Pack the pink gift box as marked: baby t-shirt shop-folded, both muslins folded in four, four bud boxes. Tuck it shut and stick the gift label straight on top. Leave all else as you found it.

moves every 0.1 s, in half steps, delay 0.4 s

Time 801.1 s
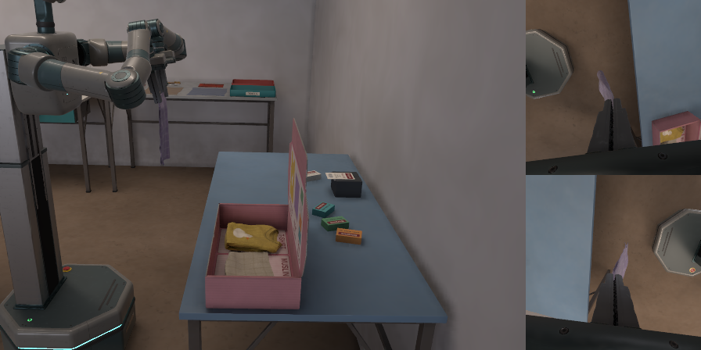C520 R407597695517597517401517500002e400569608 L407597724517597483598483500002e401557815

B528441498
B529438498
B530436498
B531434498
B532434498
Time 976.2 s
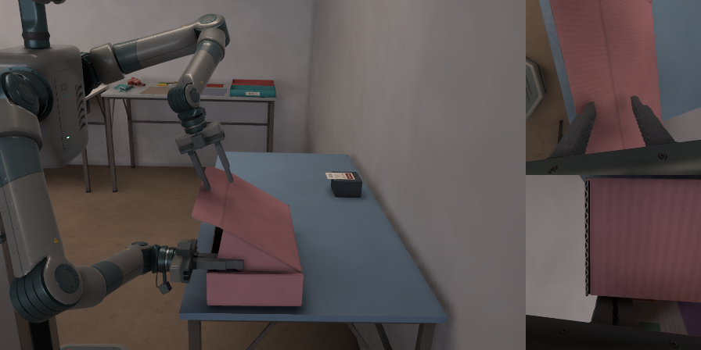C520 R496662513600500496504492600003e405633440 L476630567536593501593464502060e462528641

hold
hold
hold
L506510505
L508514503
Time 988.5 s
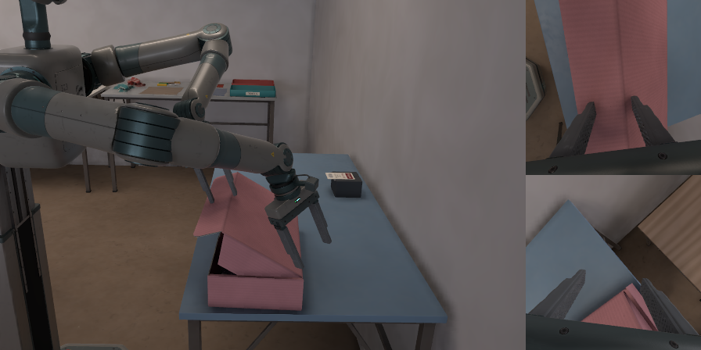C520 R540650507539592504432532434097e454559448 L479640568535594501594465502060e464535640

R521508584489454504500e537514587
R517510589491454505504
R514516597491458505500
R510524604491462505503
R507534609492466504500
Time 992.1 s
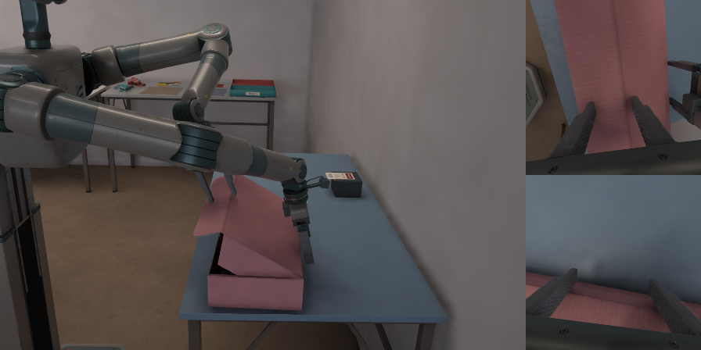C520 R542677560524596512500512401119e468579497 L478640568536593500593464497060e464534641

hold
hold
hold
L500504500
L502508501500500497500
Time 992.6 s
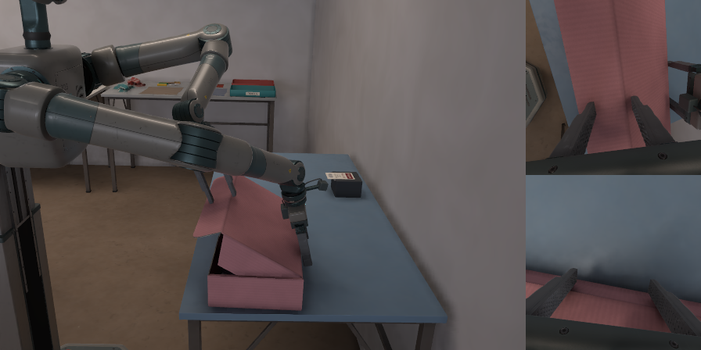C520 R541678560524596512500512401119e468579497 L478641568536593499593464497060e464535641

L504512501
L504514501501500496500
L507516501501500496500
L507516501499500494500
L510516500499500494500
L510514500
L513514500501500496500
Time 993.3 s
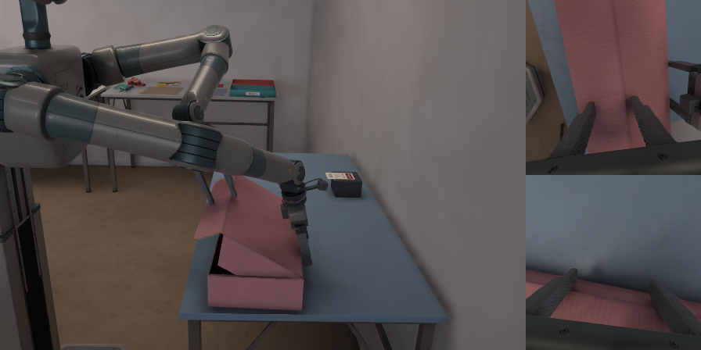C520 R541678560524596512500512401119e468579497 L479642568536593499593464497060e465536641

L516514499499500494500
L516512499501500493500
L513510500
L511508499
hold
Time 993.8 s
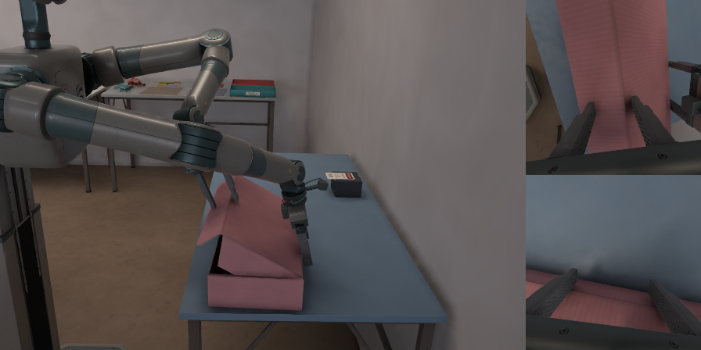C520 R541678560524596512500512401119e468579497 L480645568538592499592462497061e465539641

hold
hold
hold
L506502499
L508504499
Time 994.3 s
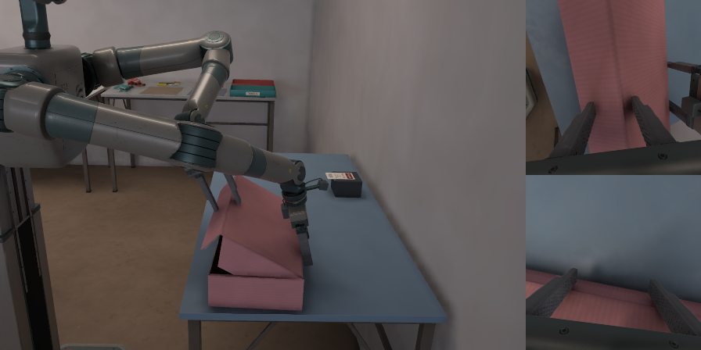C520 R541678560524596512500512401119e468579497 L482647568540592499592460497061e466541640

L514506498499500494500
L520508498498498493500
L522508497499498492500
L522508497
L525508497499500492500
L522506497
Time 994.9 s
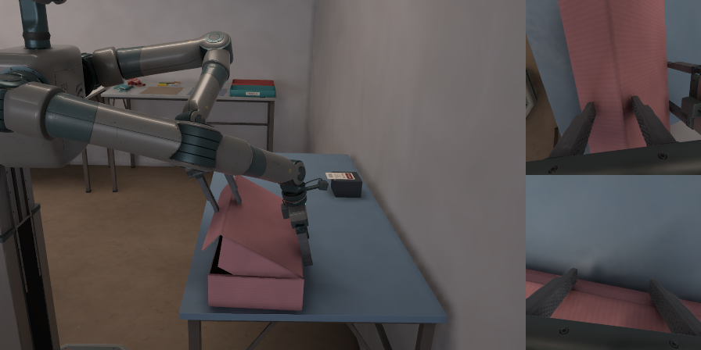C520 R541678560524596512500512401119e468579497 L482647568540592499592460497062e466541640

L520504498
L517502498
hold
hold
hold
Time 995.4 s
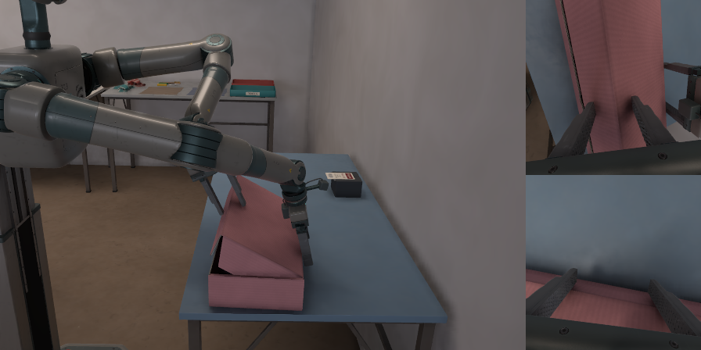C520 R541678560524596512499512401119e468579497 L486649568543590499590457497061e466543640

hold
L504500498499500494500
L504504498
L504510498499500492500
L504516498499498492500
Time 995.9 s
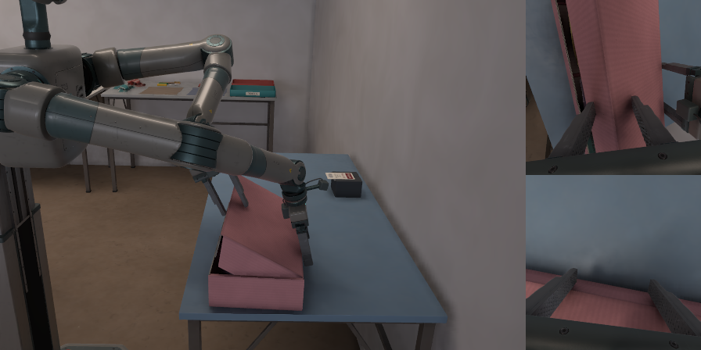C520 R541678560524596512499512401119e468579497 L487649568543590499590457497061e466543640

L504518498500498490500
L504518498500498490500
L501518498499500489500
L498518499499500489500
L498518499e503522490
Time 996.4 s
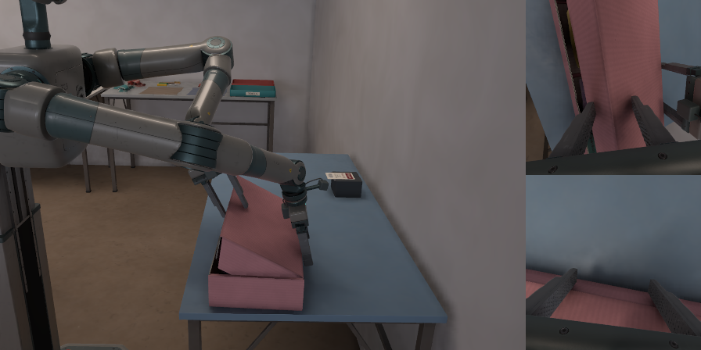C520 R541678560524596512499512401119e468579497 L487651568546589498589454497061e466545640

L498516499500500490500e504516485
L498514499e503516490
hold
L501506498
hold
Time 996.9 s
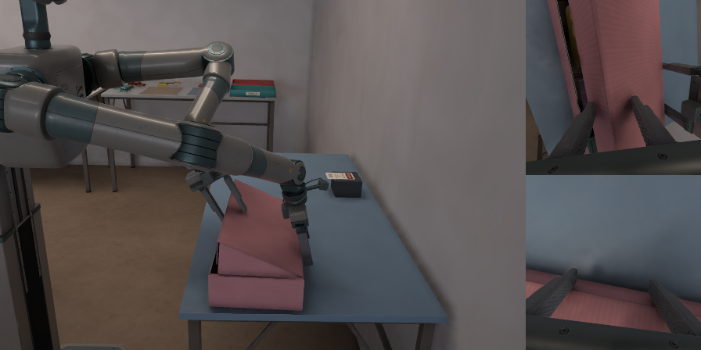C520 R541678560524596512499512401119e468579497 L487655568550587498587450497061e467549638

hold
hold
L504502498499498494500
L501506498
L501512498499500492500
L500516497499500492500
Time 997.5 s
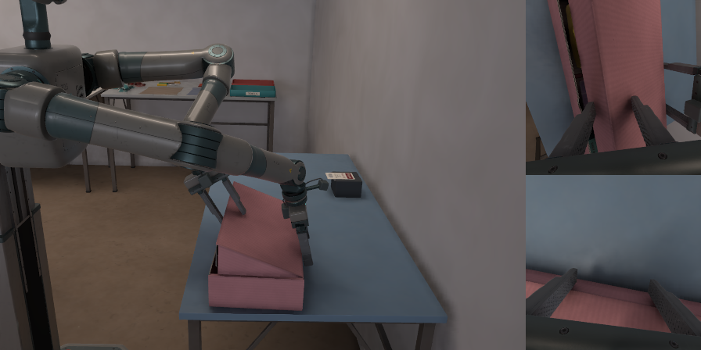C520 R541678560524596512499512401119e468579497 L486656568551586499586448497061e468550637

L500518497499500489500
L500518497
L500520500499500489500
L500520500
L501516498499500492500
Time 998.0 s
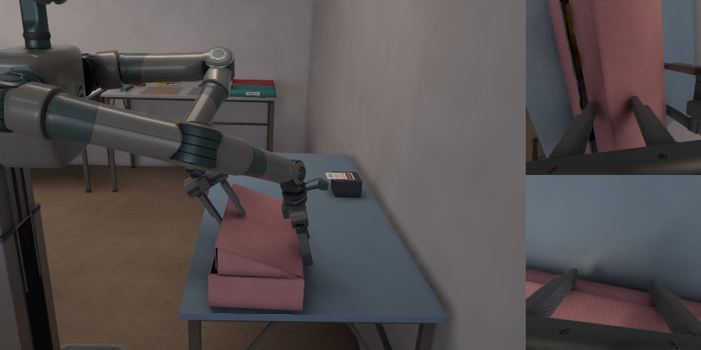C520 R541678560524596512499512401119e468579497 L486658568554584498584446497061e468553636

L501512498501498493497
L501508498499498494508
hold
hold
hold
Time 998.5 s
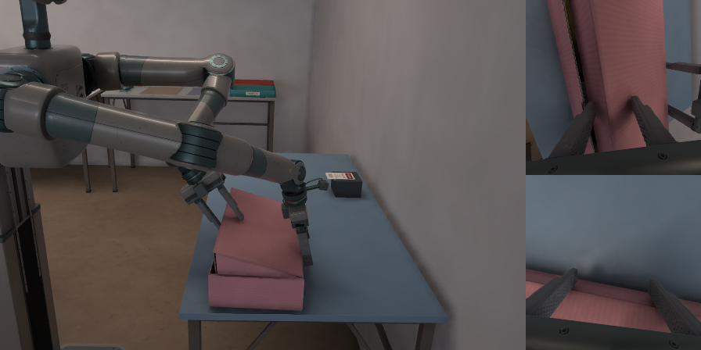C520 R541678560524596512499512401119e468579497 L485662568558581498581442497061e468558635

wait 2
L501500498499500502510
L500500500499500504507
L497500500500500510500
L496500499500500513505
L493500499501500516500
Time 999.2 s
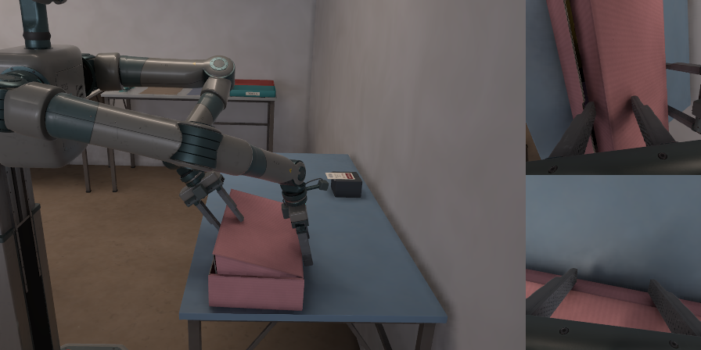C520 R541678560524596512499512401119e468579497 L485663568559580498580440498061e468560634

L493500499501500516509e499480507
L490502500501498516500
L486502499499500517506
L483506499499500517500
L484508501499500517500
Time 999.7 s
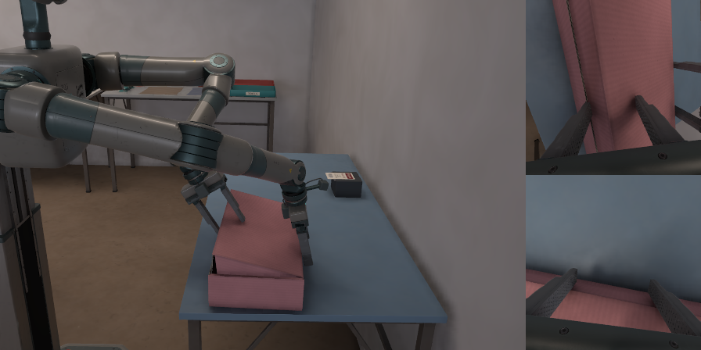C520 R541678560524596512500512401119e468579497 L485663568552585499585448497079e468558636

L482514501501500516500
L484518501501500516503
L487522500
L490524500500500510500
L490524500
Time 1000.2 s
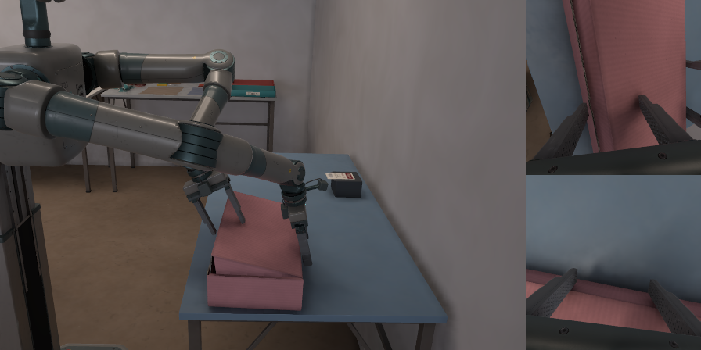C520 R541678560524596512500512401119e468579497 L482664568542591499591458497085e468555637

L490524500
L493522499
L493516499
L494510501
hold
